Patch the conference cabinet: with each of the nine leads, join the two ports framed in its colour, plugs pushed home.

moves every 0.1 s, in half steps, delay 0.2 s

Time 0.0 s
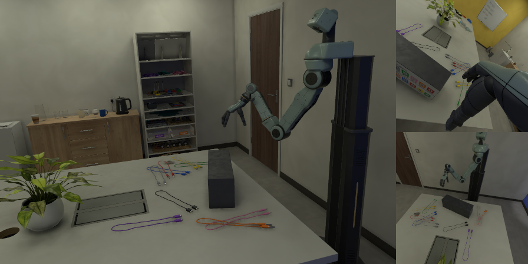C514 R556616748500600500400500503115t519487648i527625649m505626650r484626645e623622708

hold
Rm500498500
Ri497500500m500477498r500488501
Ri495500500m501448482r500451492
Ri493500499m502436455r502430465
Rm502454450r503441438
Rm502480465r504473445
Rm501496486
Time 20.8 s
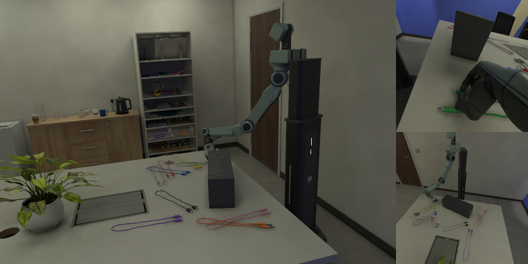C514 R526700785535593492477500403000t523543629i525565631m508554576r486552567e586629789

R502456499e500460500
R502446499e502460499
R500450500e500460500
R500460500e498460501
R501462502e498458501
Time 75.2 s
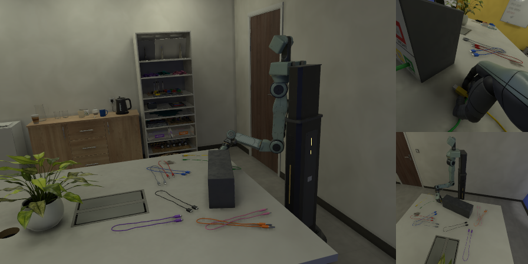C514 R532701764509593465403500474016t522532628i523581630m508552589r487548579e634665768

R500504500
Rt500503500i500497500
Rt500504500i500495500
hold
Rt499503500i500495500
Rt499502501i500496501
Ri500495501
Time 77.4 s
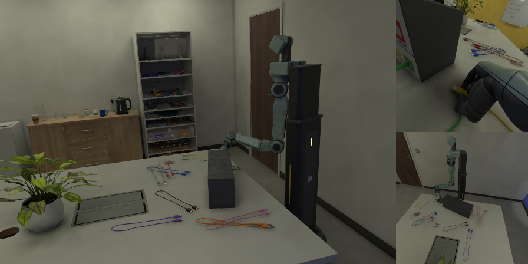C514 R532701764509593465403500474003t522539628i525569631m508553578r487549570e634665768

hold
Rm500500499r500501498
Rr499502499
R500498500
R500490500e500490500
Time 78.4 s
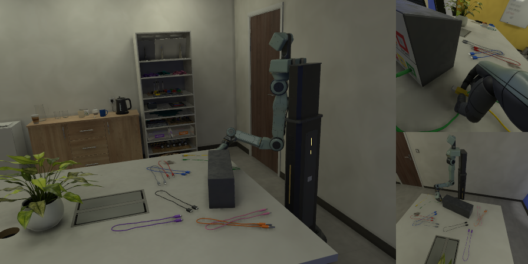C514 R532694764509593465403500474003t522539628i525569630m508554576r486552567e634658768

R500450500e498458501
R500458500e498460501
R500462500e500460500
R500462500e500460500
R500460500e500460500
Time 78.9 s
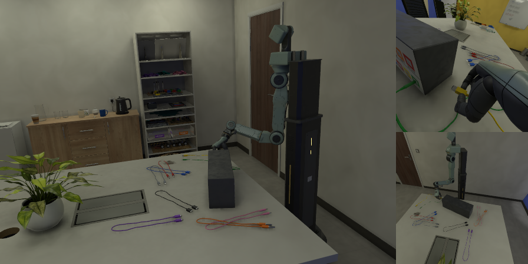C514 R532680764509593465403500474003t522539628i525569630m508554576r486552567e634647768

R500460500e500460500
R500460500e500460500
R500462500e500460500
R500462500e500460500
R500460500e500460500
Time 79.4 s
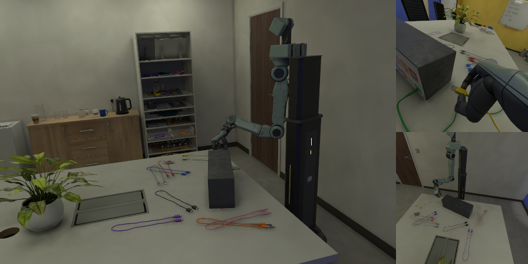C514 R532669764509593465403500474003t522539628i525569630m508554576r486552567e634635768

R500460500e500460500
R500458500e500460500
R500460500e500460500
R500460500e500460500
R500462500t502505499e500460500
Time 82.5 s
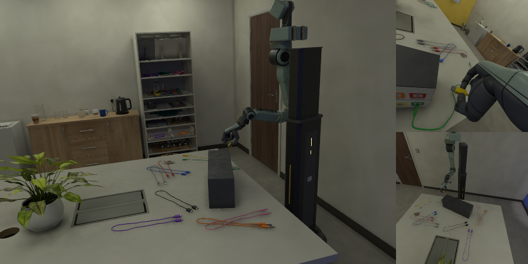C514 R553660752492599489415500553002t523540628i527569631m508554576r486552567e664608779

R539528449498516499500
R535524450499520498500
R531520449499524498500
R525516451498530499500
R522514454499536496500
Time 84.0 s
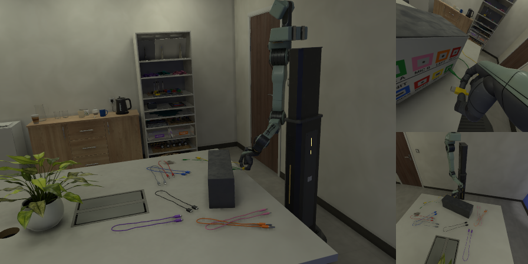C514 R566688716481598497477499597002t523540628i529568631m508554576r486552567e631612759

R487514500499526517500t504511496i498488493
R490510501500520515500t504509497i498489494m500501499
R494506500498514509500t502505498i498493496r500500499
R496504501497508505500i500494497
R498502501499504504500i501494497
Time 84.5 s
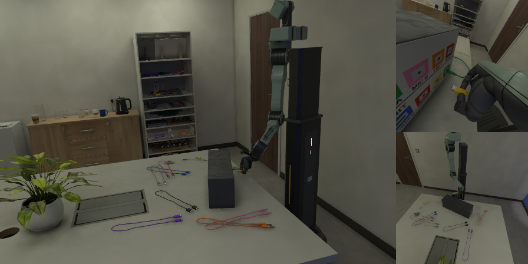C514 R562692716466594501501499600003t524539629i525568631m508554576r486552567e628611753

hold
R500500500
hold
hold
hold
R492500500502496499500
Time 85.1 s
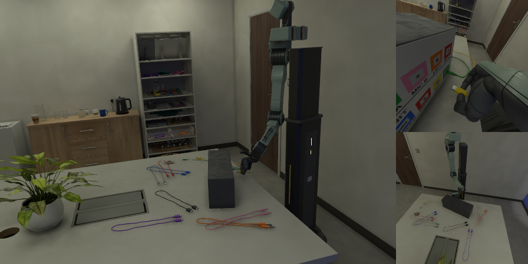C514 R562692716464593502504500600003t524539628i524568631m508555575r486552567e627611753

R484498501503494497500
R478498502507490496500
R473498502510486497500
R471498502506488498500
R471498502
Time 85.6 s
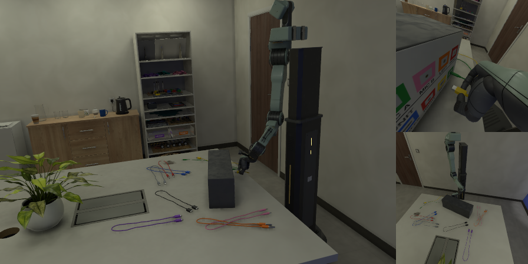C514 R556692716466594504495495600003t524539628i524568631m508555575r486552567e626610751

R478498502
R488500501
hold
R500500500
hold
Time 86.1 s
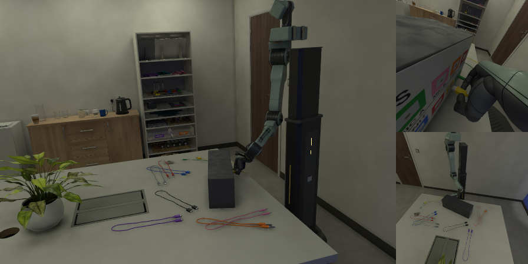C514 R552692717466594503494494600003t524539628i524568631m508555575r486552567e624610750

hold
R498498501500502500500
R496498499500504500500
R494498500
R494500500
R494500500
R494500500
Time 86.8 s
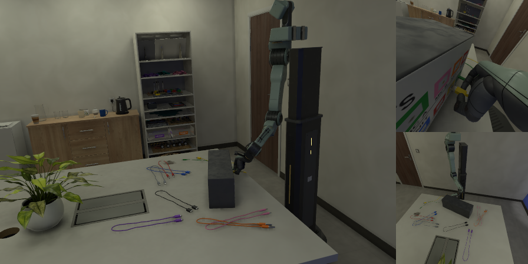C514 R551692717466594504496494600003t524539628i524568631m508555575r486552567e623609749

R492498500
R492498500
R494500500t501506498r500500501
Rt501508497i501493496
Rt501509497i502491495
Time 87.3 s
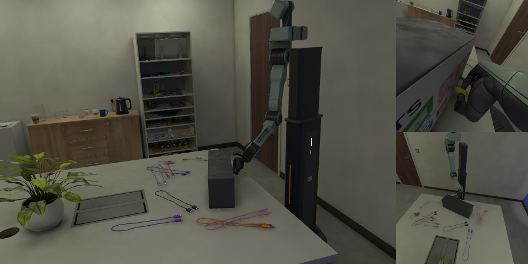C514 R550692717466594504496494600003t523539628i524568631m508555575r486552567e622609748

Rt502510496i502490494
Rt502514494i503487492m500499501
R493500498498500501500t503523488i505479486m500499502r501499501
R491500498498502501500t504529483i506474480
R491500497498504501500i505473480m501500500
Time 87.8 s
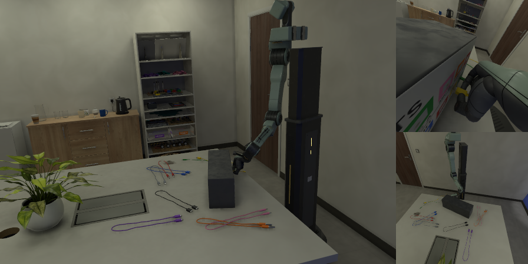C514 R549692717466594504496495600002t523540628i525568631m508554576r486552568e622609748

R491500498t505529482m500500499r500500499
R491500498498504499500i507472479
R489500497t505529482
R487500498500502500500
R485500498
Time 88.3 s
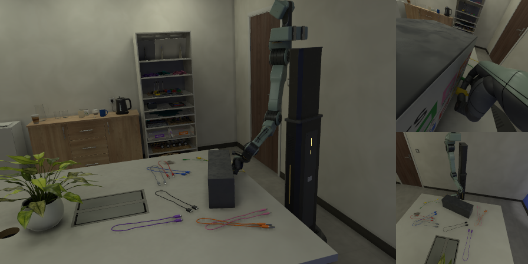C514 R548692717467594503499496600002t523540629i524569631m508554576r487551567e621609747

R483500499
R482500497498500501500
Rt505529482
hold
R484498496
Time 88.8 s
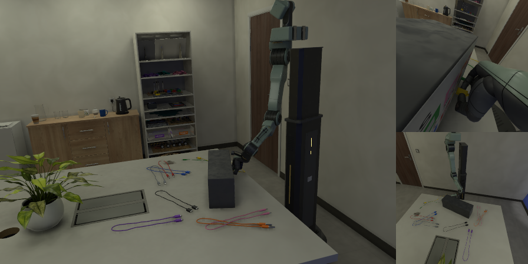C514 R548692717467594504500496600002t521540629i524569631m508554576r487551567e620609747

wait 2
R484498494
hold
R482500495
R482502497
R485502500
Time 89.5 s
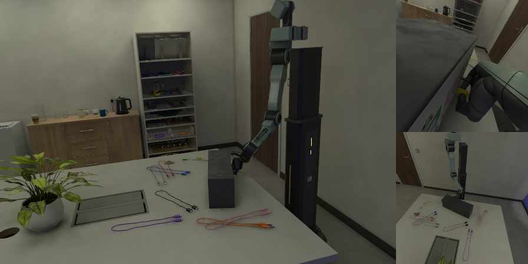C514 R547692717466594504500496600002t521540629i524569631m508554576r487551567e620608746

R486500502
R486496502
hold
R487496500
R487496498
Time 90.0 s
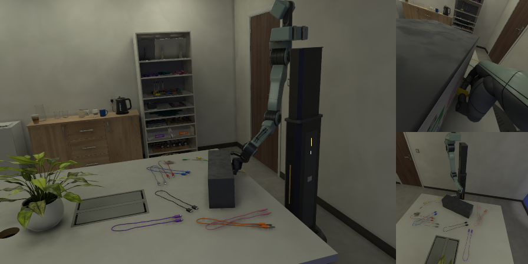C514 R547692717466594504500496600002t521540629i524568631m508554576r487551567e620609746

hold
R487498500
R487500500
hold
hold
R485498500
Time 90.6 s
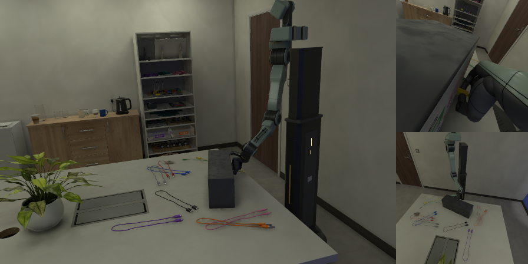C514 R547692717466594504500496600002t521540629i524568631m508554576r487551567e619608746

R483498499
hold
hold
R491498498
R498498499t504523487i505478485
R499500498t501508496i501492496
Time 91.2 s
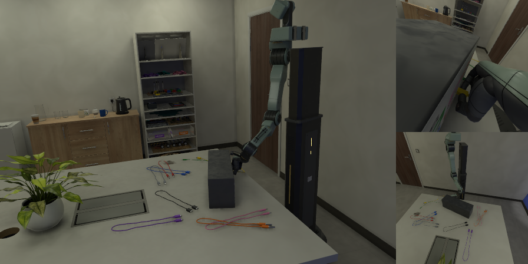C514 R547692717466594504500496600002t521540629i524568631m508554576r487551567e619608746

R499498496t500499500i500499500
R505488494i500501500
R513474494t500499500
R528454496500496500500t500499500i500500499
R540438501500494500500t500497500i500502499
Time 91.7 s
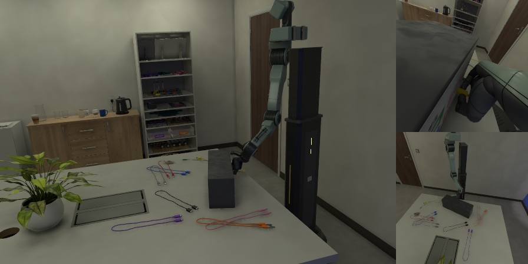C514 R547690716466594503500497600004t521539629i524571633m508554576r487551567e621609748

R538432509500488500500i499506499m500499505r500498504
R535432519500480500500t501499500i499505499m500498508r500497507
R528430523500476500500i500503500m500498509r500497508
R516426526500470500500t501498500i499503500m500500507r500499507
R504426528500464500500t501498500i500502500m500501505r500500505
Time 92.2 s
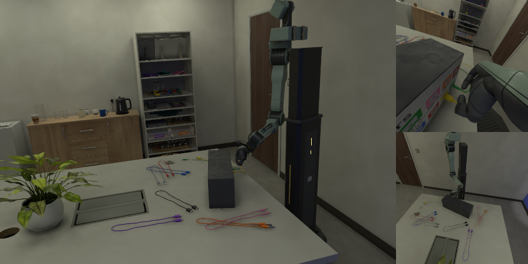C514 R557670719466594498485497599008t521537629i524575631m508551584r487548574e632612762

R494430529501464502500m500500503
R484436530501464502500m500501502r500500502
R474442526501462502500
R468446526501462502500
R462450526500464500500
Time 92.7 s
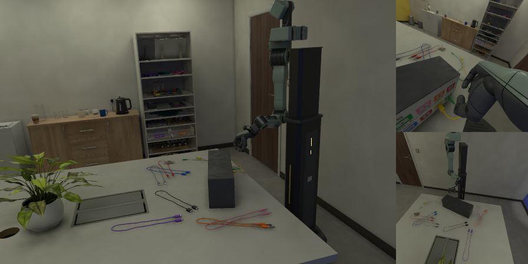C514 R556653725469594487456498590011t522535629i524577631m508552589r487548579e643612776

R455452524498464501500
R449452524499464502500
R441454526499464502500
R434458524499464502500
R430460523501466502500
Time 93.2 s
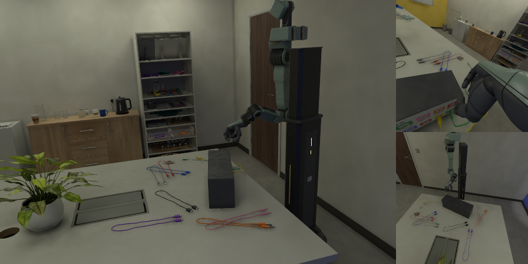C514 R542638732477594475425499566011t522535629i524577631m508553589r487548580e649611776

R424462525501466502500
R418464524499466502500
R409464525498468501500
R403464525500468500500
R399466526501468502500
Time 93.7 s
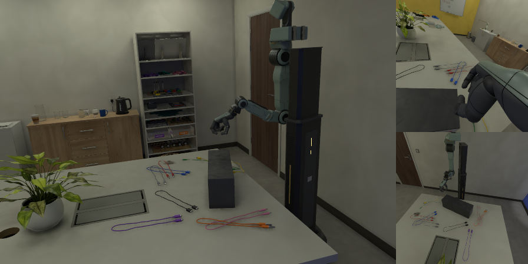C514 R521627738487594467407500537011t522535629i524577631m508553589r487548580e634612767

R397468526501470502500
R397470524500474500500
R398472522498476501500
R396474522498478501500
R396478522500480500500
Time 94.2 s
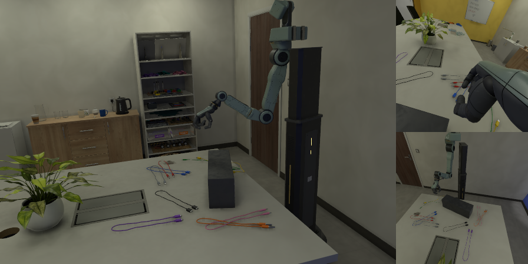C514 R495619744496594465401500512011t522535629i524577631m508553589r487548580e602606767

R396480521501482502500
R397482518501484502500
R403484516500488500500
R410486514500490500500
R418488512501492502500
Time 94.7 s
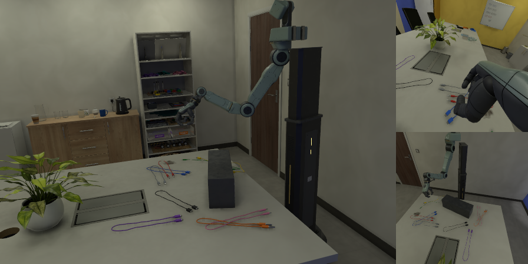C514 R464613750504593464400501492011t522535629i524577631m508553589r487548580e573590772

R424492512501494502500
R434496509501496502500
R454498505501498502500
R471500502
hold
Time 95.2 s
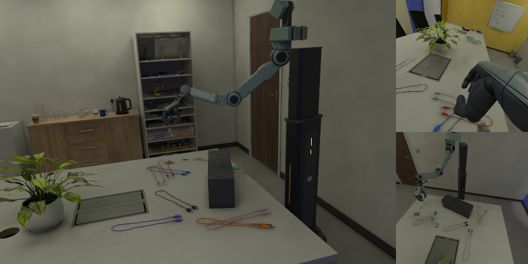C514 R446611754506593464401501485011t522535629i524577631m508553589r487548580e556572775

hold
hold
hold
hold
R500506500e498504501
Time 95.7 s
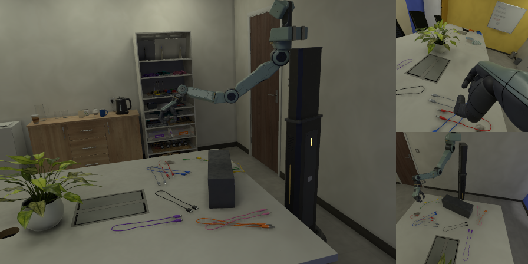C514 R444611754505593464401500485011t522535629i524577631m508553589r487548580e555571775

R500514500e498512501
R500522500e498522501
R500528500e498530501
R500534500e500536500
R500540500e500538500
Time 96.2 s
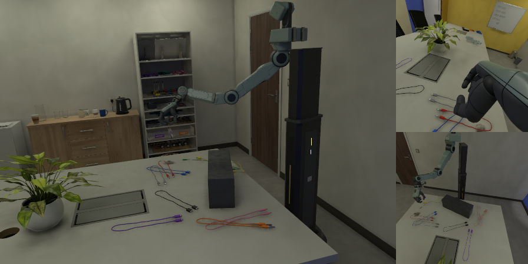C514 R444616754505593465401500485011t522535629i524577631m508553589r487548580e555576775

R500548500e500540500
R500548500e500540500
R500542500e500540500
R500536500e500540500
R502538499e500540500
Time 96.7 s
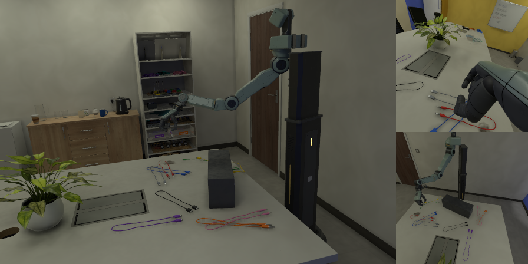C514 R444627754505593464401500485011t522535629i524577631m508553589r487548580e555587775

R502536499e500538500
R500536500e500536500
R500536500e498536501
R500536500e498538501
R500536500e498538501
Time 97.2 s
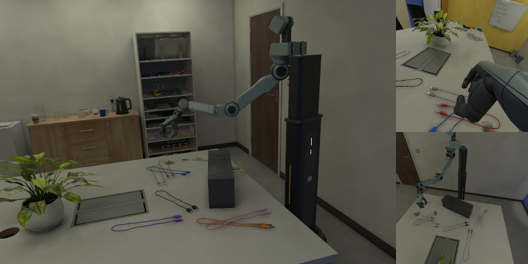C514 R444638754505593465401500485011t522535629i524577631m508553589r487548580e555597775

R501536502e500538500
R501536502e500538500
R500538500e500538500
R500538500e500538500
R500540500e500538500
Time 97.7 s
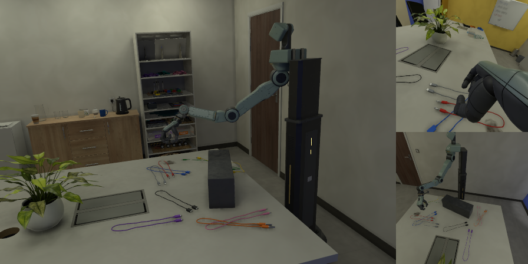C514 R444649754505593464401500485011t522535629i524577631m508553589r487548580e555608775

R500540500e500538500
R500538500e500538500
R500536500e500538500
R502534499e500538500
R502534499e500538500
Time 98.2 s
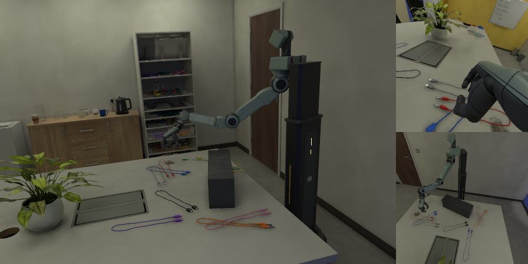C514 R443659754505593464401500485011t522535629i524577631m508553589r487548580e555619775

R500538500e500538500
R500540500e498538501
R500536500e498538501
R500538500e500538500
R500538500e500538500
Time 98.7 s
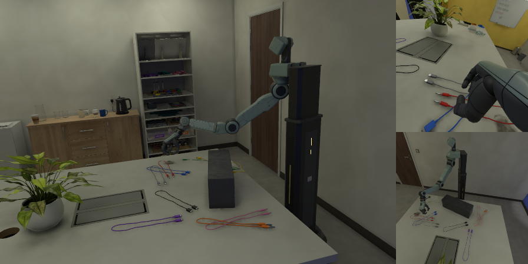C514 R444670754505593464401500485011t522535629i524577631m508553589r487548580e555629775

R500538500e500538500
R500536500e500538500
R501536502e500538500
R501536502e500538500
R500536500e500538500
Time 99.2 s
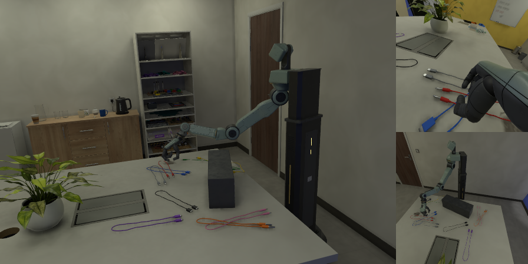C514 R444681754505593465401500485011t522535629i524577631m508553589r487548580e555640775

R500532500e500538500
R502526499e498536501
R502518499e498526501
R500510500e498512501
hold
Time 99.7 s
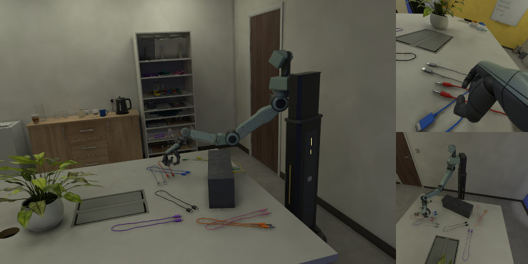C514 R444689754505593464401500485011t522535629i524577631m508553589r487548580e555650775

hold
R496512501500496500500t500501500i500499500
R490526503500492500500t500505500i500495500
R488538503500488500500
R490544503500486500500
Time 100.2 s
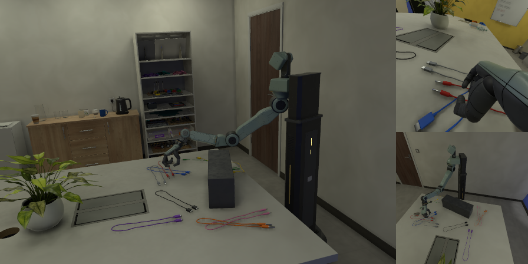C514 R443691754506593465401500483010t522535629i524577631m508553589r487548580e553647776

R497538497500490500500
R502526491t500496500
R504514484t500502498i501494498m500500499r500500499
R504504480t500498500i500499500m500500501r500501500
R506500477t500502500i500501500m500500501
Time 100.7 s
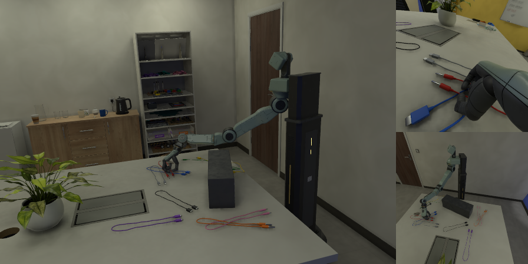C514 R442701752509593465403501475005t522538628i524571630m508553589r487548579e550643776

R508502479t500501501r500500501
R506500479
R506500477
R506502477
R504502480
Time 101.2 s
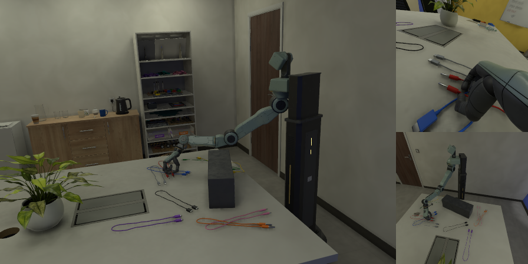C514 R443701747509593465403500475003t522540629i524572630m508553590r487548580e552647773

R504500484
R503500489
hold
R501502498
hold
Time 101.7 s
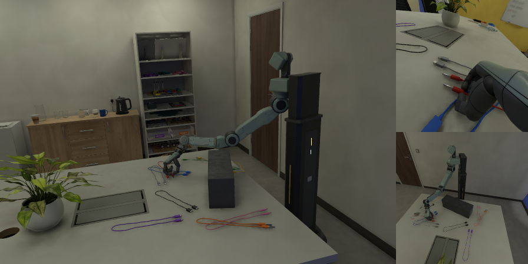C514 R444701743509593465403500475003t522541629i524572630m508553590r487548580e553648771

hold
hold
hold
hold
hold
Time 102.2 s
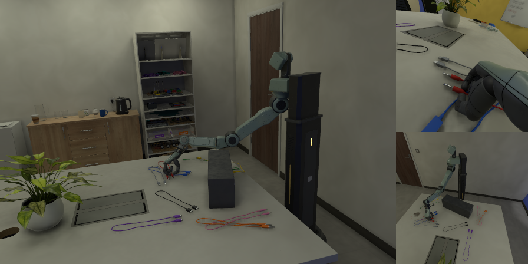C514 R444701742509593465403500475003t522541628i524572631m508553590r487548580e553648771

Rt500499500
R501500498t499496500i499503500
R502500493t499495500i499504500
R502500493
R502500493t500497501i500501500
